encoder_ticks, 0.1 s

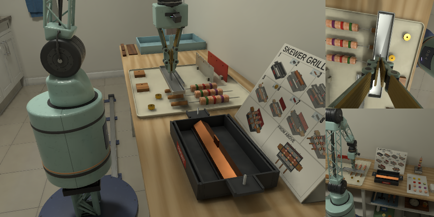R joints 4 7 142 4 31 84, 431 -16 145, 0 3 -100, -100 1 0, 3. Torso joints 16. Base. Camera 206 -1027 482, 16 88 -45, 98 -20 -3
2092,2125,3668,2091,2398,2999,3,16,0,0,2048

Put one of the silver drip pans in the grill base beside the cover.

2157,2120,3669,2047,2405,2973,0,16,0,0,2048
